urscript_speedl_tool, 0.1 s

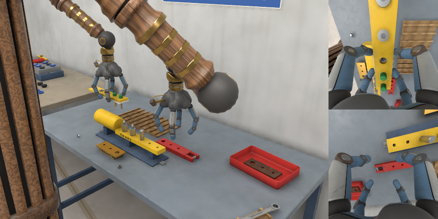R 47 579 1179, 1 100 0, 22 0 98, 100, tips 0 -60 179, 60 -1 179, 0 60 179, -60 0 179. L -276 541 1491, 0 100 0, 0 0 100, 80, tips 0 50 178, 50 -1 178, 1 -49 178, -49 2 178. Base. Camera 735, 0 38 92, 100 0 0

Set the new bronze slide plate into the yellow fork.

speedl(in_tool([0.249, -0.041, -0.004, 0.01, -0.01, 1.14]), a=5) # right
rq_move(124) # right
set_thumb([0.000, 0.000, 0.000]) # right
set_index([0.000, 0.000, 0.000]) # right
set_middle([0.000, 0.000, 0.000]) # right
set_ring([0.000, 0.000, 0.000]) # right
speedl(in_tool([0.000, 0.000, 0.000, 0.00, 0.00, 0.00]), a=5) # left
rq_move(171) # left
set_thumb([0.000, 0.000, 0.000]) # left
set_index([0.000, 0.000, 0.000]) # left
set_middle([0.000, 0.000, 0.000]) # left
set_ring([0.000, 0.000, 0.000]) # left
set_base([0.000, 0.000, 0.00])
